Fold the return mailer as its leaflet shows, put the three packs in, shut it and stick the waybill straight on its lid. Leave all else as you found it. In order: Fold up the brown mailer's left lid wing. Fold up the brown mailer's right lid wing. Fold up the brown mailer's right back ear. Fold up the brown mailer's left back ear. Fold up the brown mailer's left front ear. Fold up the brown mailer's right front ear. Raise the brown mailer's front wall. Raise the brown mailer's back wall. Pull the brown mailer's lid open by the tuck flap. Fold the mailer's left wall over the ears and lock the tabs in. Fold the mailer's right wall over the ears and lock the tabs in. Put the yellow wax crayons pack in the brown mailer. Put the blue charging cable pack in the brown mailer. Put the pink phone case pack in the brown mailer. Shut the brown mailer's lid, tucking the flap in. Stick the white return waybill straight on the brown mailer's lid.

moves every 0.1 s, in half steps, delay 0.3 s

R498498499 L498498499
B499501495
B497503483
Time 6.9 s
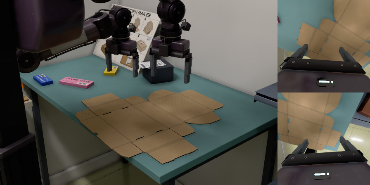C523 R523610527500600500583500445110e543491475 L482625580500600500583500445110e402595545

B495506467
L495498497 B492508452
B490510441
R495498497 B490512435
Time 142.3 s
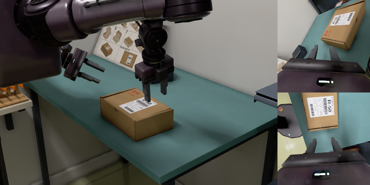C523 R511619513505597524584483552050e521529427 L463625576589546500467564431040e349549609

done
